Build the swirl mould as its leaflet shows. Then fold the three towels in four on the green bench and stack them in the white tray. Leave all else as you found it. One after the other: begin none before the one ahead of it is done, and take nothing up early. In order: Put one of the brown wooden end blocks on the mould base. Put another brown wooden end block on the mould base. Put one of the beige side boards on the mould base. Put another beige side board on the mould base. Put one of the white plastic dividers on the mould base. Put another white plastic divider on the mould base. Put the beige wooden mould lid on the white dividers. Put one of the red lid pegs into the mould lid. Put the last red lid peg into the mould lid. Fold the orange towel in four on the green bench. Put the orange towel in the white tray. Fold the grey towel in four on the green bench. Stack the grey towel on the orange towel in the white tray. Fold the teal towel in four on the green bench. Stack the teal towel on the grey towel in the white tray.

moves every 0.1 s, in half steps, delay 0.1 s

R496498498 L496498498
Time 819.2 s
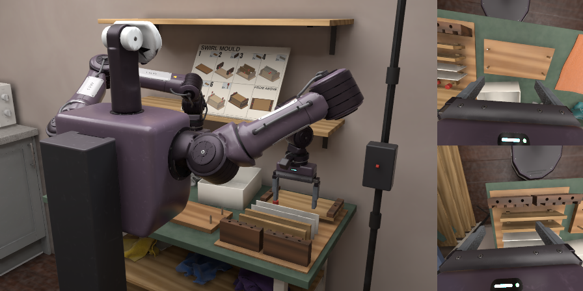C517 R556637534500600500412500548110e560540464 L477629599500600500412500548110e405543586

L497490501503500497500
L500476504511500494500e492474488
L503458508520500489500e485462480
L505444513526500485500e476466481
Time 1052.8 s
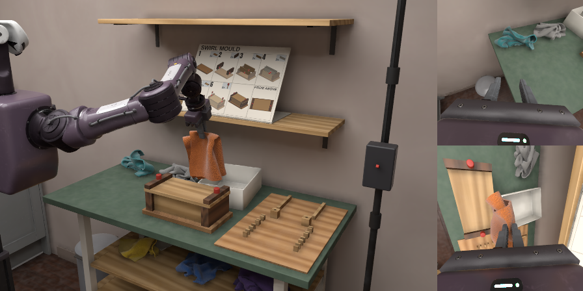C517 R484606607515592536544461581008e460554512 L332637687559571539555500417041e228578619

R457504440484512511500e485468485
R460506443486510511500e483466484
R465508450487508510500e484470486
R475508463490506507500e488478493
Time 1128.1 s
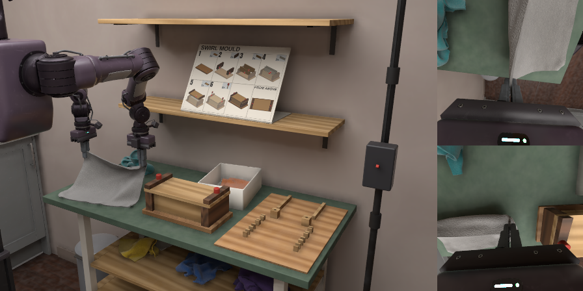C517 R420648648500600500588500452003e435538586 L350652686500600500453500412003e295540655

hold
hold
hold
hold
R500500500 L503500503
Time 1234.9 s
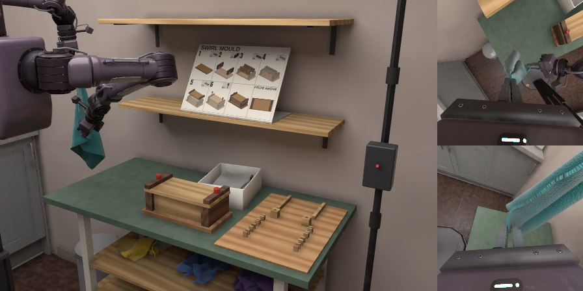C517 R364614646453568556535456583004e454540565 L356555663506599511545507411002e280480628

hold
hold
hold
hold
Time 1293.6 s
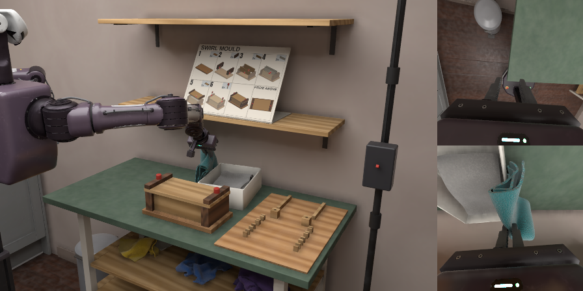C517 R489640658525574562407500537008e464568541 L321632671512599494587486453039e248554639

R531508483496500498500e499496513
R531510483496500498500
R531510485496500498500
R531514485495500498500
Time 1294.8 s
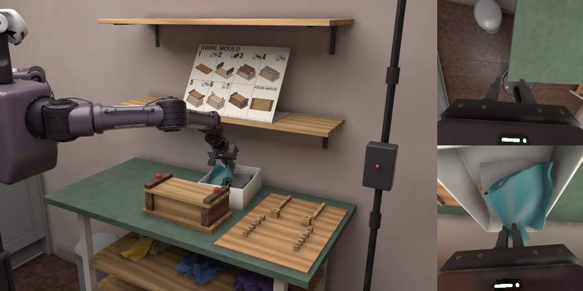C517 R511651650529579553408509538008e463571546 L321632671512599494587486453039e248554639

R510504493496500498500
R504502495
hold
hold
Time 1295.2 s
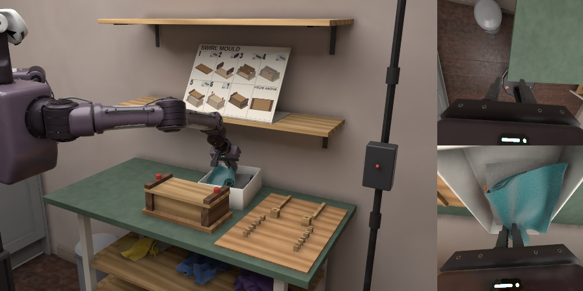C517 R513652649530580552408510538008e462571547 L321632671512599494587486453039e248554639

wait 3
R502498496
R504500495
R507502494498502499500
R507502494498504499500
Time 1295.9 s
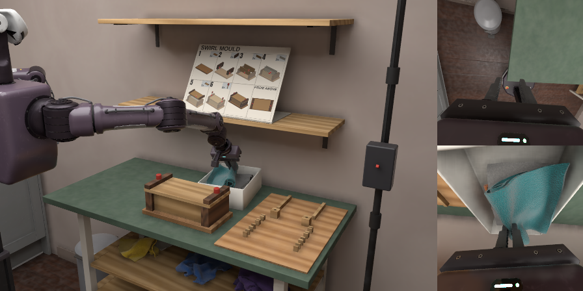C517 R514652649530580552408510538008e462571547 L321632671512599494587486453039e248554639

R509502495
R509502495498502499500
R507502494498502499500
R507504494498504499500
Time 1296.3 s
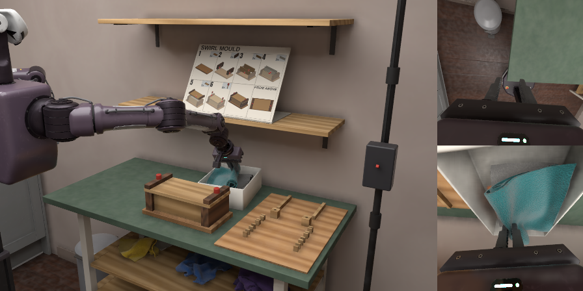C517 R516653648531581550409510540008e462572549 L321632671512599494587486453039e248554639

R509504495
R509504495500504500500
R508504492498504499500
R507504494498504499500
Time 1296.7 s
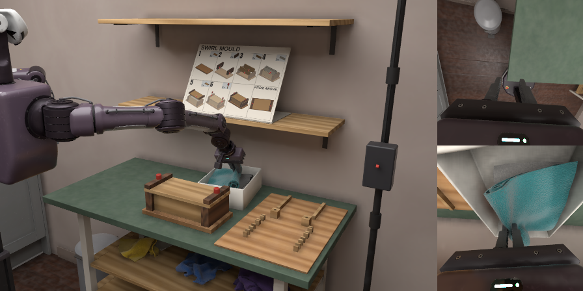C517 R518655647532581549410510542008e461573550 L321632671512599494587486453039e248554639

R509504495500506500500
R506504496
R509504495499504497500
R509504495498506499500
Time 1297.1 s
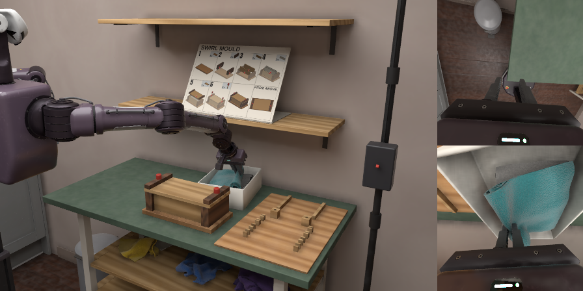C517 R520656647533582547411510544008e460574552 L321632671512599494587486453039e248554639

R506504496498506499500
R503504497
R504502495500504500500
hold
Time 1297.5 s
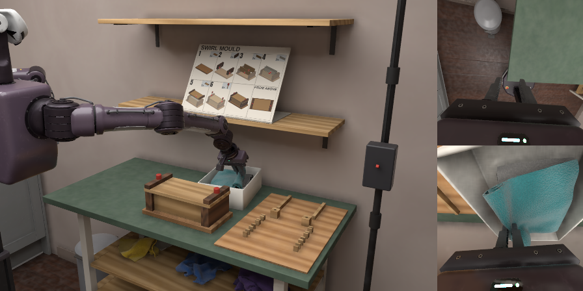C517 R522658647535582545412511547008e459575554 L321632671512599494587486453039e248554639

hold
hold
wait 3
R499498497500500500514
R499498497500500500519
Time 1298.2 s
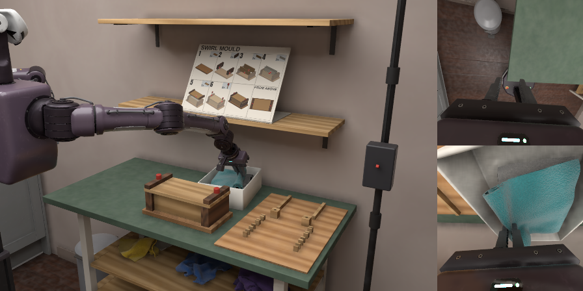C517 R522658646535582545413510548008e459575554 L321632671512599494587486453039e248554639

R500498496
R502496495501500498522
R505494493500500496500
R506492492501500494500
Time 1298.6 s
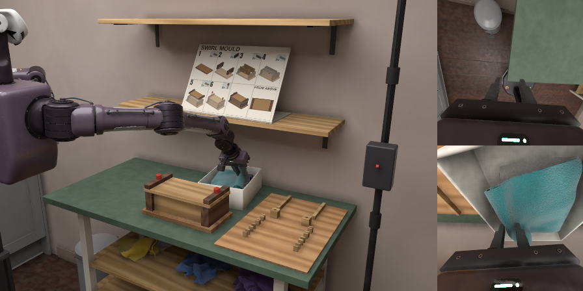C517 R523658646535582545413511548029e459575554 L321632671512599494587486453039e248554639

R506490492501500494500
R507490490501500494500
R505488489502500495500e503492497
R503484488502500496500
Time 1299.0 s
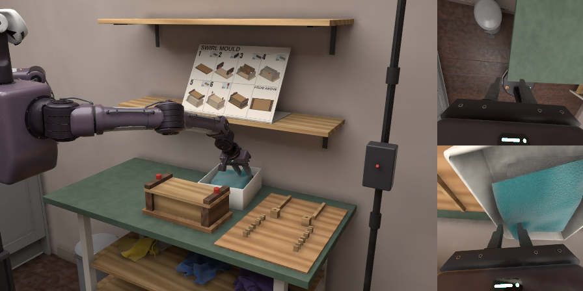C517 R525656645538580545413514548030e460575552 L321632671512599494587486453039e248554639

R502480486502500496500
R499478482503498497504
R494472478504498500500
R488468473504496502508
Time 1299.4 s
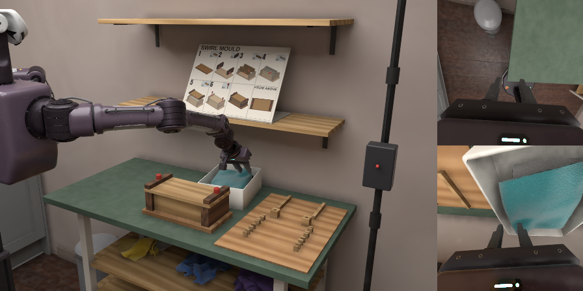C517 R526652641540578548413516547030e462572547 L321632671512599494587486453039e248554639

R478462466505494504500
R469456462505496509514
R460454461502496510500
R455454458500496511506
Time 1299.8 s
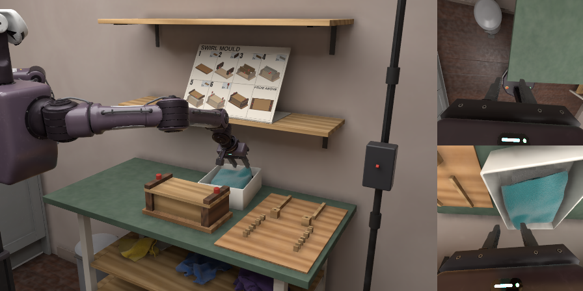C517 R521644635536578551412511545044e465568534 L321632671512599494587486453039e248554639

R449456456497496512500
R445456456497496512505e498480455
R443456455496496514500e496484455
R443458455494494513505
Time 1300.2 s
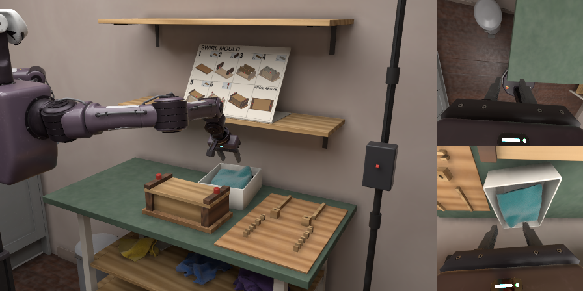C517 R509633625527582551409504542055e465564521 L321632671512599494587486453039e248554639

R453468464494494508500
R466476474496496505500
R480486485
hold
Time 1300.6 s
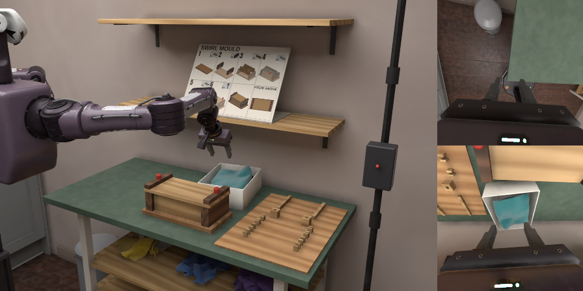C517 R500627618521584550408500539060e464563512 L321632670512599494587486453039e248554639

hold
hold
R505504504499500497497
R513510510501498498494
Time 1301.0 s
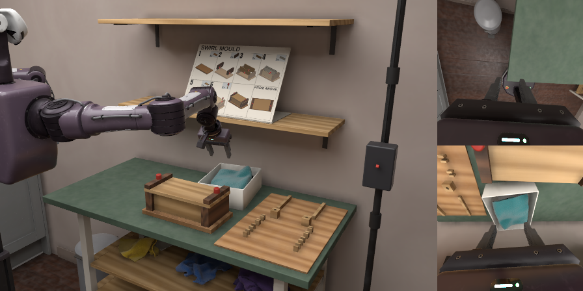C517 R501627618521585549408500539060e464563512 L321632671512599494587486453039e248554639

R521518518501498498500
R525522522502500496491
R527524523502500495500
R527524523504498495497
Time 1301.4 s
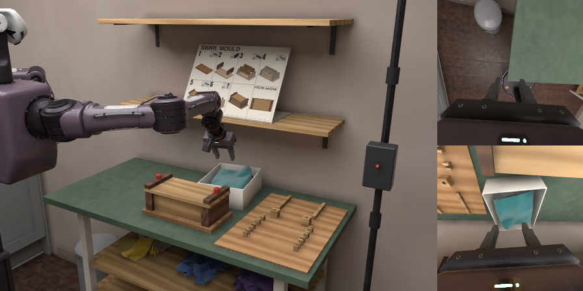C517 R506632622522584550408502538051e465564517 L321632671512599494587486453039e248554639

R524524524504498495500
R525524522
R524526524502500496500
R524528524500500496497e500504546
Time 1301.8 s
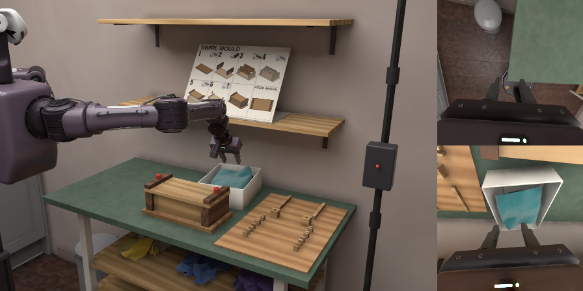C517 R511637627524582552407503537048e465565523 L321632671512599494587486453039e248554639

R523528523e498502549
R523524523500500496500
R518524519
R516522514
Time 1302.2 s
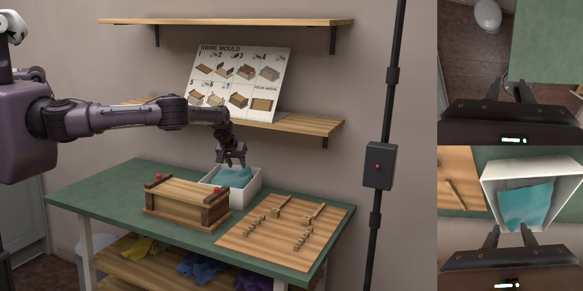C517 R517644633526582551407506537045e465566532 L321632671512599494587486453039e248554639

R513516510501500498500
R506512507
R501504503
hold
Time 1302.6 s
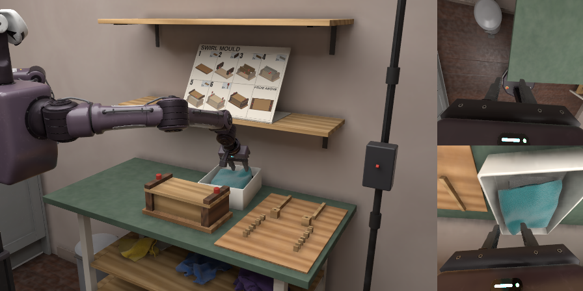C517 R520648636526582551407507537045e464569538 L321632671512599494587486453039e248554639

hold
R499498497
hold
R498500499
R499504502
R499506502498500499500
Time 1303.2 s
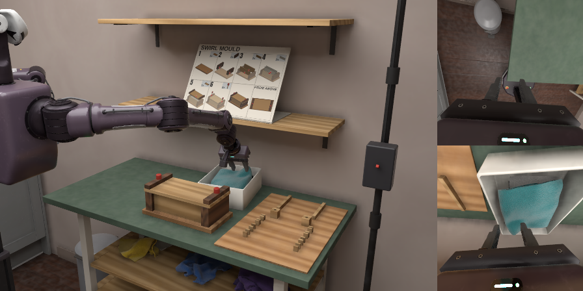C517 R520649637527582551407507537045e464569538 L321632671512599494587486453039e248554639

R499508502
R500508504
R500506504
R499506502
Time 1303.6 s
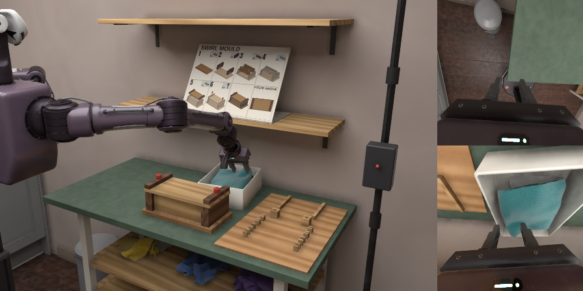C517 R521651638527582551407508537045e464570541 L321632671512599494587486453039e248554639

R499508502498502499500
R500508504
R498508504
R499506502
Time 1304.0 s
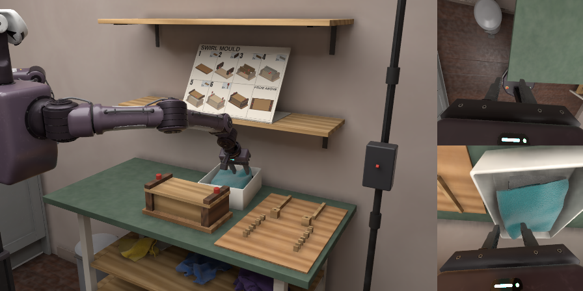C517 R521653639527582550408508537045e463571543 L321632671512599494587486453039e248554639

R501506503
R501508503498500499500
R499508502
R499506502
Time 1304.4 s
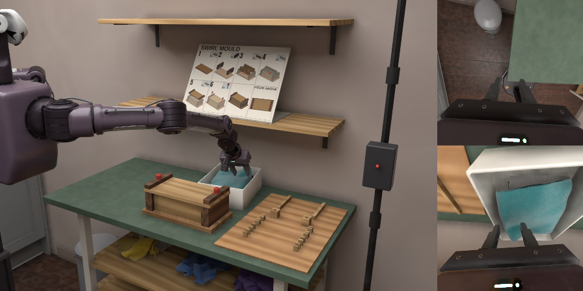C517 R522655640528583549408509537045e463572546 L321632671512599494587486453039e248554639

R498506504
R500508504498500499500
R501508503
R500508500
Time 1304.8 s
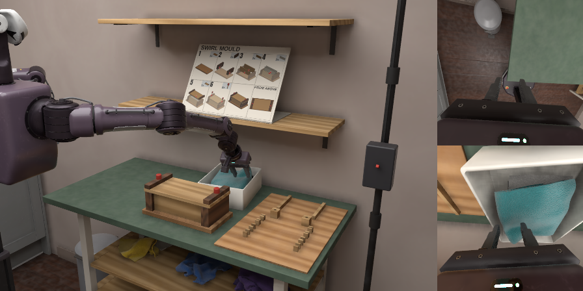C517 R522657641528583548408509537045e462573548 L321632671512599494587486453039e248554639

R499508502
R499508502
R499508502498500499500
R499508502
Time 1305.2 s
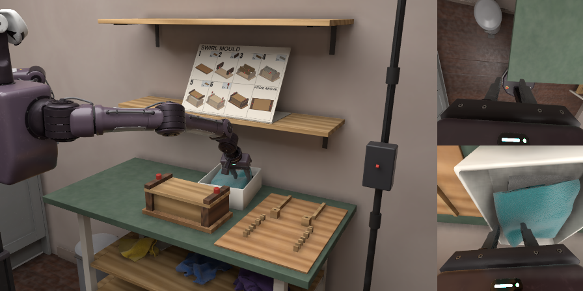C517 R523660642528583548408509537045e461575550 L321632671512599494587486453039e248554639

R499508502
R500508500
R499506502498500499500
R499506502
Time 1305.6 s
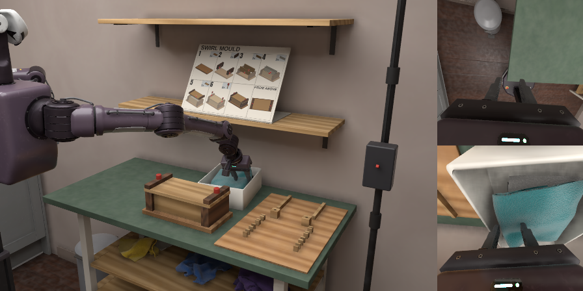C517 R523662643528584547408510537045e460577553 L321632671512599494587486453039e248554639

R499508502
R499508502
R499508502
R500508500498500499500
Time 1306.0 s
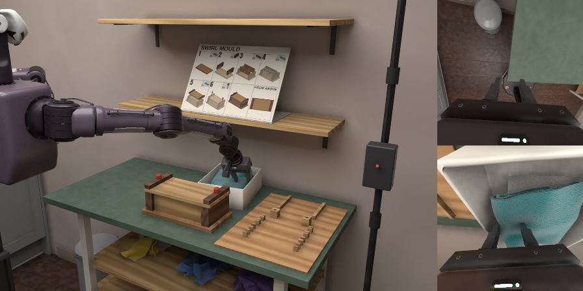C517 R523664644528584547408510537045e458578556 L321632671512599494587486453039e248554639

R497506501
hold
hold
hold
R497500497500502500495
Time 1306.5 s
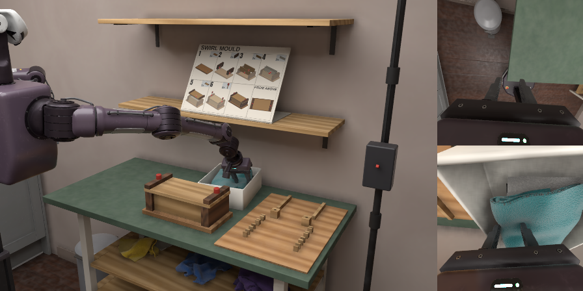C517 R524665645528584546408511537045e457580558 L321632671512599494587486453039e248554639

R497502497502502501490
hold
hold
hold
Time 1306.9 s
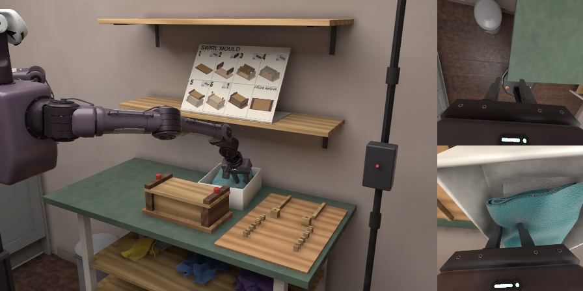C517 R524666645528584546408510538035e457580558 L321632671512599494587486453039e248554639

R497498497498500499497
hold
hold
R499500497500500500496
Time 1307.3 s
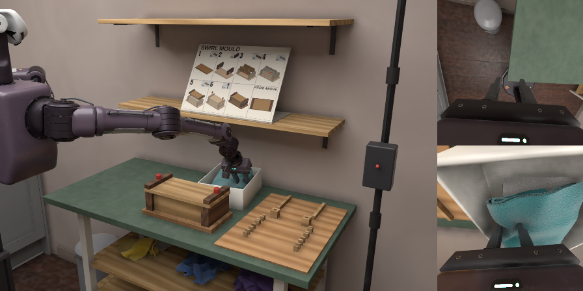C517 R523666645528584546408510538032e457580558 L320632671512599494587486453039e248554639

hold
R498500495501500498497
R497498497501500498495
hold
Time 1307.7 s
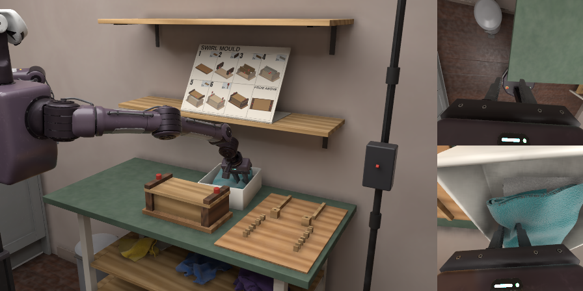C517 R524666645529584546408511538024e457580558 L321632671512599494587486453039e248554639

hold
hold
R497500497499500502496
R495500496499500502492
R495498496
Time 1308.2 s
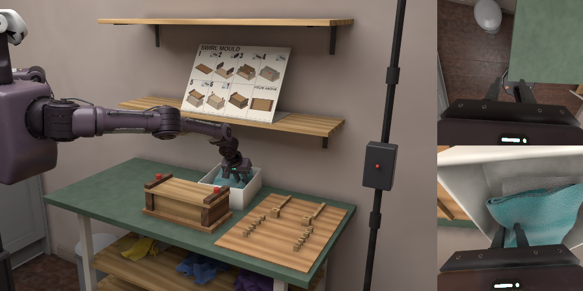C517 R523666645528584546408510537021e457580558 L321632671512599494587486453039e248554639

R495498498500500500495
R495498498
R495498498500500500495
R494498499
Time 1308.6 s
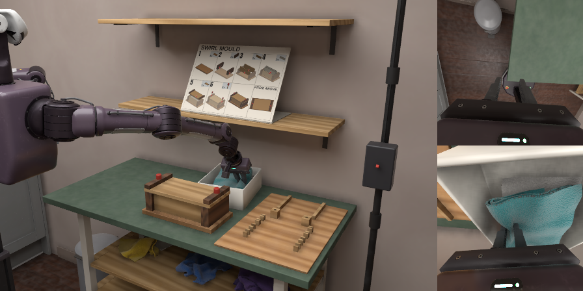C517 R523665645528585546408510537015e457580558 L321632671512599494587486453039e248554639

R494498499500500500494
R492498499
hold
hold
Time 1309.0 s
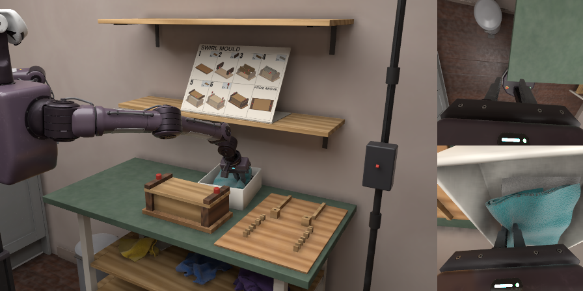C517 R522665645528585546408510538012e458579557 L321632671512599494587486453039e248554639

R496498498500498500494
hold
hold
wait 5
R495492498502500501500
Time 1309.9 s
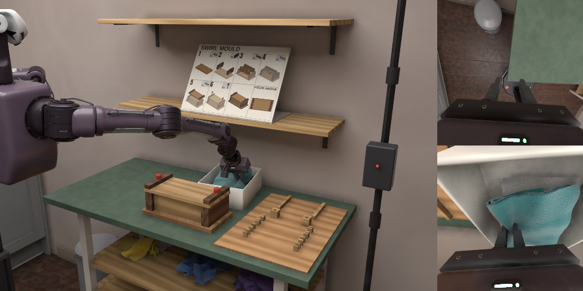C517 R522665645528585546408510537011e458579557 L321632671512599494587486453039e248554639

R495484498
R496478498503500499500
R494472499505500498500
R494470499505500498500e505482489
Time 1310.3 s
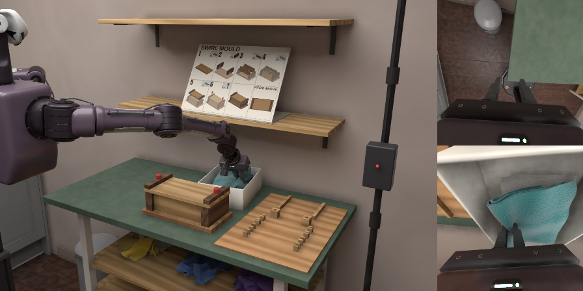C517 R522663645528584546408510537011e459577555 L321632671512599494587486453039e248554639

R492470499504498500500
R490470502506498501500
R488472501507500499500
R488474501506500501500
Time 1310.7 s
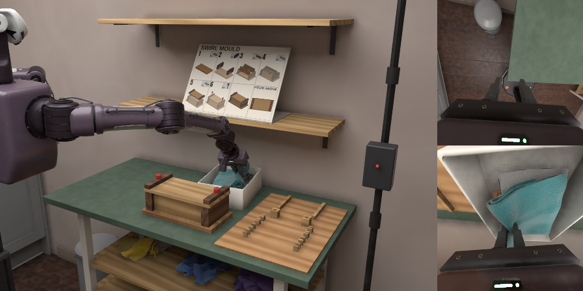C517 R520656646528582550408509537011e461573551 L321632671512599494587486453039e248554639

R488478501504498500500
R490484502504498500500
R494488499
hold
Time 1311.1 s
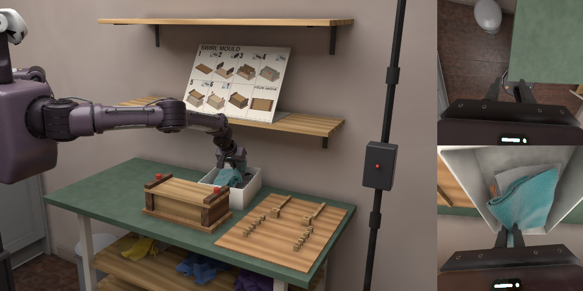C517 R518652647529580553408508537011e462572547 L321632671512599494587486453039e248554639

R496496498
hold
hold
hold
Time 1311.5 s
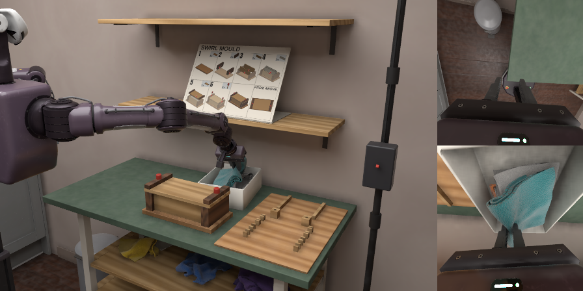C517 R518651647528580553407508537011e462571546 L321632671512599494587486453039e248554639

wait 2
R499502497
R502506496498500499500
R504510495
R507512494497500501500
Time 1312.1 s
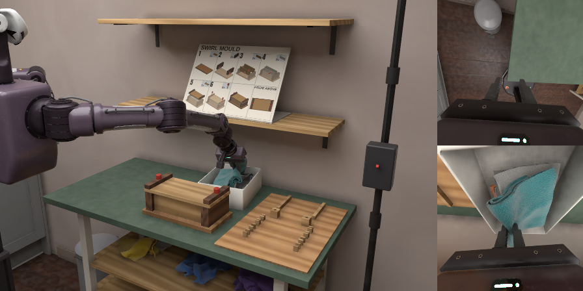C517 R518652647529580553408509537011e462572547 L321632671512599494587486453039e248554639

R510512493496502500500
R507512494496502500500
R505512493
R505510493498500499500
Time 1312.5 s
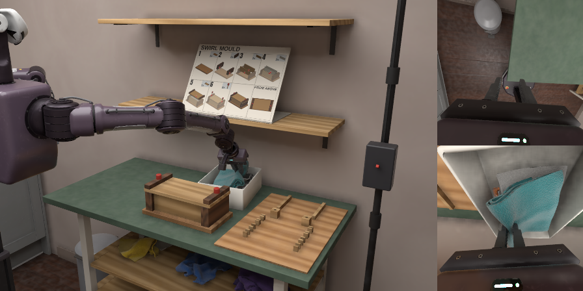C517 R520656646529581550408509538011e461573550 L321632671512599494587486453039e248554639

R502506495498500499500
R502504496498500499510
R499502497498500499504
hold
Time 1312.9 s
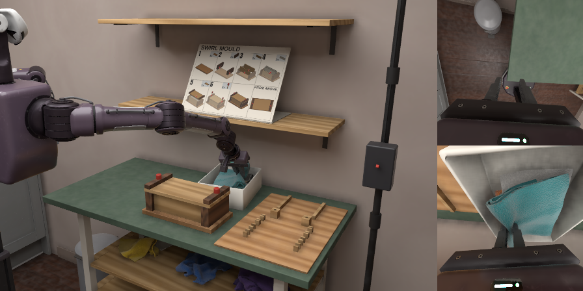C517 R521658645529582549408510538011e460575552 L321632671512599494587486453039e248554639

hold
hold
hold
R499498497500500500503
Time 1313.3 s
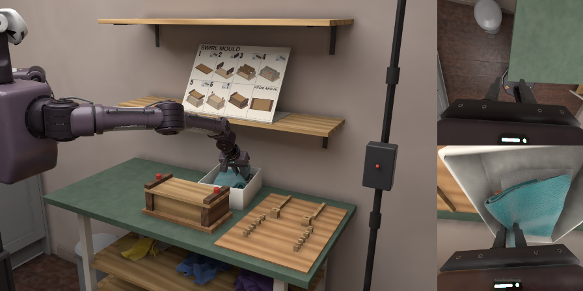C517 R521658645529582549408511538016e460575552 L321632671512599494587486453039e248554639

hold
R497498497
hold
hold
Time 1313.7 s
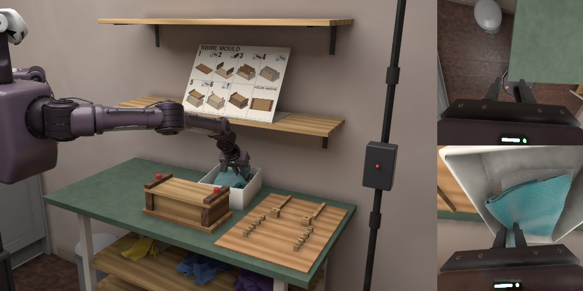C517 R522658645529582548408511537017e460575552 L321632671512599494587486453039e248554639

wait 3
R497496497500500500496
R497496497500500500490
hold
hold
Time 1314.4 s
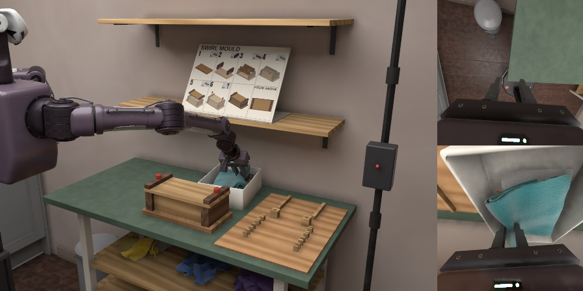C517 R522658645529582548408511537014e460574552 L321632671512599494587486453039e248554639

hold
R499498497500500500495
R499498497500498500495
R496498498
hold
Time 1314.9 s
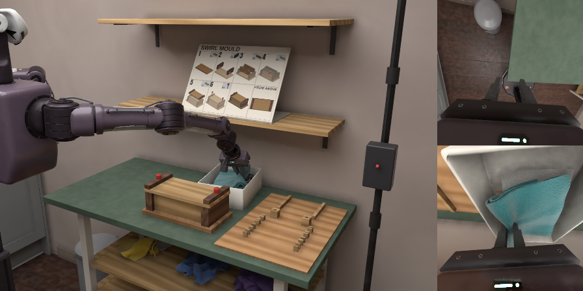C517 R522658645529582548408511537011e460575552 L321632671512599494587486453039e248554639

R496498498502500501494
hold
R497498497500500500500
hold
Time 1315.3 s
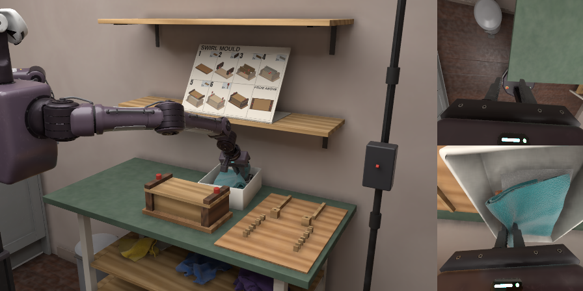C517 R522658645529582549408510537011e460575552 L321632671512599494587486453039e248554639

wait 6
R497496497
hold
hold
hold
R497498497500500500510
R499500497
hold
R497498497
hold
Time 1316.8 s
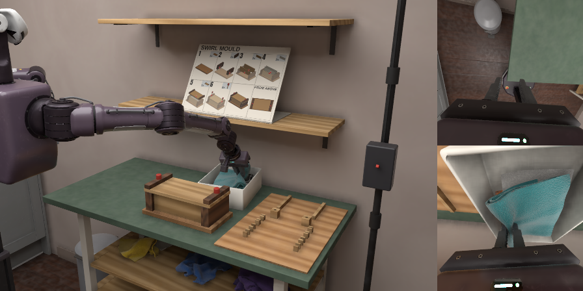C517 R522658645529582549408510537018e460575552 L321632671512599494587486453039e248554639

R497496497500500500504
hold
hold
hold
